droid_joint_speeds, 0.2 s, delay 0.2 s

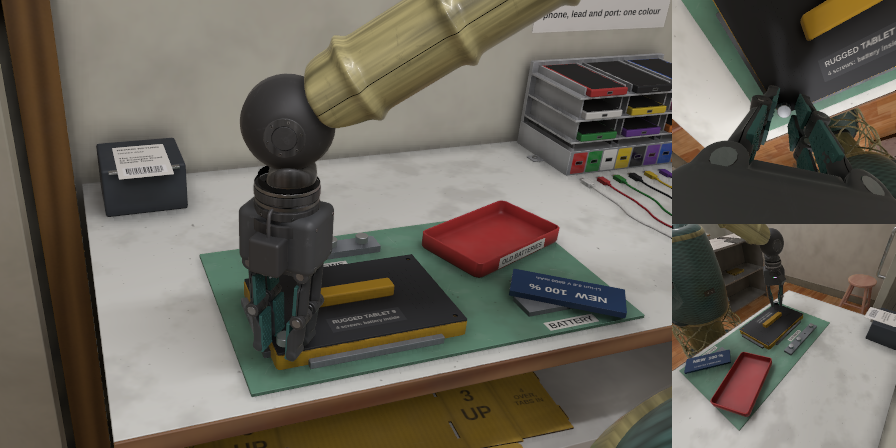R joints 142 8 51 113 -41 -54 112, 570 110 49, 0 0 -100, -67 -74 0, 24. Torso joints 393. Camera -31 285 513, 82 -31 -47, -33 -94 5

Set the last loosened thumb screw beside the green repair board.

[0.02, -0.03, -0.02, 0.00, 0.02, 0.02, 0.16, 0.92, 0.000]
